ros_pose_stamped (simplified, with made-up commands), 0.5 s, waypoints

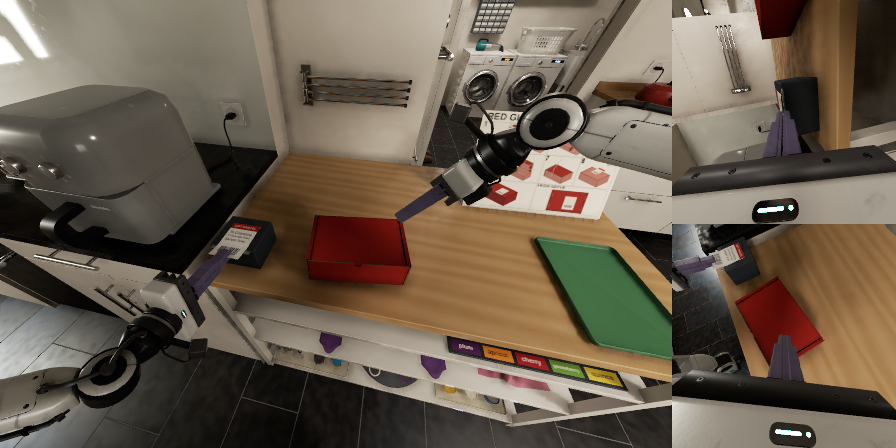R 505 -145 1040, 24 49 -84, 72 -67 -18, 0. L 472 263 942, 96 -20 -19, -19 4 -98, 0. Base. Head 0 45. Camera 151 0 1364, 71 0 -70, 0 -100 0
right_pose: {position: {x: 0.5051, y: -0.1450, z: 1.0398}, orientation: {x: -0.888, y: -0.362, z: -0.210, w: 0.189}}
right_gripper: {position: 0.0000}
left_pose: {position: {x: 0.4715, y: 0.2630, z: 0.9419}, orientation: {x: -0.486, y: 0.599, z: -0.493, w: 0.402}}
left_gripper: {position: 0.0000}
base: {forward: 0.0000, left: 0.0000, turn_left: 0.000}
head: {pan: -0.001, tilt: 0.781}

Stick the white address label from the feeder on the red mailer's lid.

right_pose: {position: {x: 0.5057, y: -0.1449, z: 1.0396}, orientation: {x: -0.889, y: -0.362, z: -0.209, w: 0.189}}
left_pose: {position: {x: 0.4674, y: 0.2630, z: 0.9684}, orientation: {x: -0.475, y: 0.585, z: -0.509, w: 0.416}}
base: {forward: -0.0001, left: 0.0000, turn_left: 0.000}
head: {pan: -0.004, tilt: 0.780}
